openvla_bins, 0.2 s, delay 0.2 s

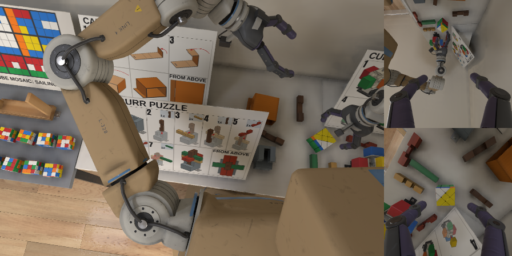R 449 13 803, -4 29 96, -48 -85 24, 83, tips 0 -52 146, 0 47 147. L 215 -164 558, 83 33 44, 18 -92 35, 86, tips 0 54 146, 0 -49 146. Base. Camera 1691, 1 -30 -95

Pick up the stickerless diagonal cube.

128 129 131 128 128 127 151 128 131 128 128 134 128 128 128 125 129 131 129 165 128 128 128 128 126 128 128 128 128
